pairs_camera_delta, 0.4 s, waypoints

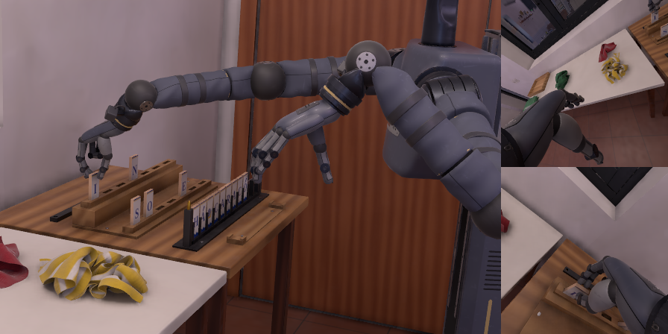R -364 14 1948, -8 96 26, -94 -16 31, 15, tips 15 32 124, 23 61 125, 7 62 125, -10 40 66, -22 39 60. L 71 14 1391, -6 97 25, 100 5 4, 96, tips 15 12 123, 21 -106 124, 4 -106 125, -13 -107 122, -28 -104 102. Base. Camera 654, 6 -97 -25

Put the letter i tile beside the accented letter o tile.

R: position x=-1 y=+15 z=+3 grip=-13 thumb thumb_x=+0 thumb_y=+6 thumb_z=+0 index index_x=+0 index_y=-8 index_z=+0 middle middle_x=+0 middle_y=-8 middle_z=+0 ring ring_x=+0 ring_y=+0 ring_z=+0 little little_x=+0 little_y=+0 little_z=+0 | L: position x=+0 y=+0 z=+0 | base forward=+0 left=+0 turn_left=+0.0
